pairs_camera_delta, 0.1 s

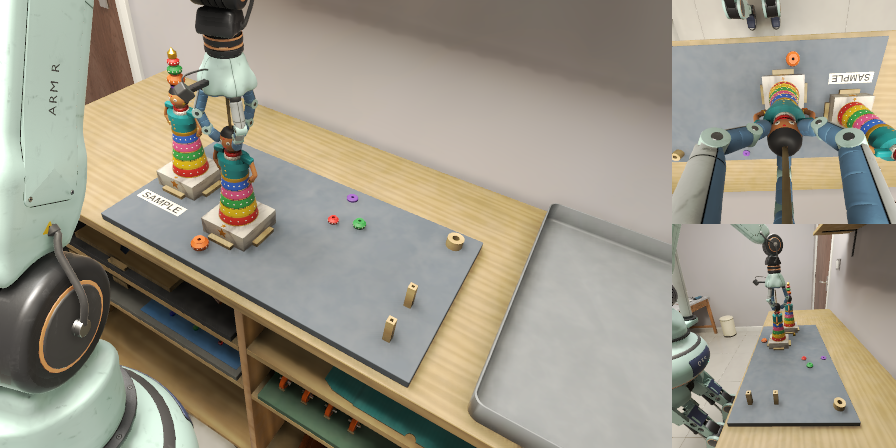R -181 -155 822, -7 74 67, -45 -62 64, 33, tips 0 -25 146, 22 13 146, -21 12 145. Base. Camera 678, 7 -74 -67

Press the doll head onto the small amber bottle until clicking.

position x=+0 y=+8 z=+6 rotation rx=-0.1 ry=+0.0 rz=+0.0 grip=-15 thumb thumb_x=+0 thumb_y=+13 thumb_z=-5 index index_x=-19 index_y=-11 index_z=-10 middle middle_x=+16 middle_y=-9 middle_z=-8 | base forward=+0 left=+0 turn_left=+0.0
